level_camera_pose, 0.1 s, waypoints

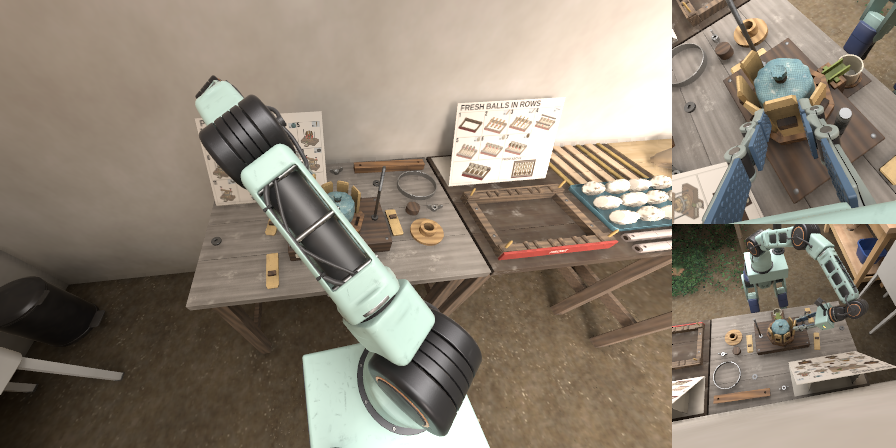R -86 451 533, 68 71 -18, -26 0 -97, 35. Base. Camera 668, 0 78 63, 100 0 0
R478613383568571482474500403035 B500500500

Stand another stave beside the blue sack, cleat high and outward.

R481618382569570481474500404027
